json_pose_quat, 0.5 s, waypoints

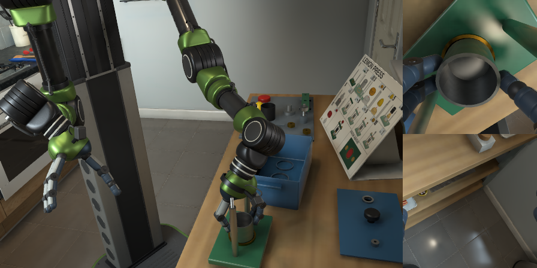R 455 -357 253, 67 -24 -71, 1 -95 32, 126, tips 0 -75 146, 12 74 147, -12 74 147. L 615 -59 70, -1 2 -100, -35 -94 -1, 52, tips 0 34 145, 12 -35 147, -12 -35 147. Base. Camera 1102 -579 707, -67 58 -47, 69 72 -9
{"right": {"position": [0.455, -0.357, 0.253], "rotation": [0.151, 0.922, 0.061, 0.351], "gripper": 0.126, "thumb": [0.000, -0.075, 0.146], "index": [0.012, 0.074, 0.147], "middle": [-0.012, 0.074, 0.147]}, "left": {"position": [0.615, -0.059, 0.070], "rotation": [0.007, -0.984, 0.178, 0.006], "gripper": 0.052, "thumb": [0.000, 0.034, 0.145], "index": [0.012, -0.035, 0.147], "middle": [-0.012, -0.035, 0.147]}, "base": [0.000, 0.000, 0.000]}

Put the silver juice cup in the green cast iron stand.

{"right": {"position": [0.456, -0.356, 0.254], "rotation": [0.150, 0.922, 0.061, 0.351]}, "left": {"position": [0.615, -0.059, 0.064], "rotation": [0.006, -0.984, 0.178, 0.004], "gripper": 0.038, "thumb": [0.000, 0.031, 0.145], "index": [0.012, -0.031, 0.146], "middle": [-0.012, -0.032, 0.146]}}
